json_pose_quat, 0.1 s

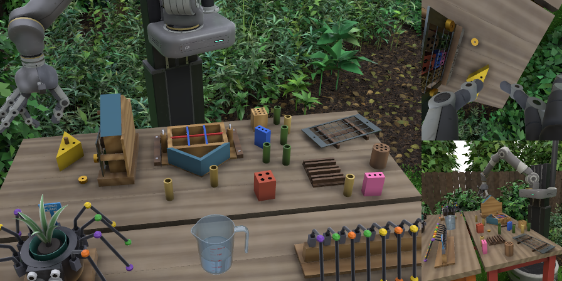R 296 -554 203, 0 -7 -100, 0 -100 7, 34, tips 0 -30 175, 30 123 158, 0 27 178, -30 125 157. Base. Camera 1534 -568 863, -76 34 -56, 43 90 -4
{"arm": {"position": [0.296, -0.554, 0.203], "rotation": [0.035, 0.999, -0.002, 0.001], "gripper": 0.034, "thumb": [0.000, -0.030, 0.175], "index": [0.030, 0.123, 0.158], "middle": [0.000, 0.027, 0.178], "ring": [-0.030, 0.125, 0.157]}, "base": [0.000, 0.000, 0.000]}

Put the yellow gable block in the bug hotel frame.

{"arm": {"position": [0.296, -0.554, 0.179], "index": [0.030, 0.126, 0.156], "ring": [-0.030, 0.124, 0.157]}}
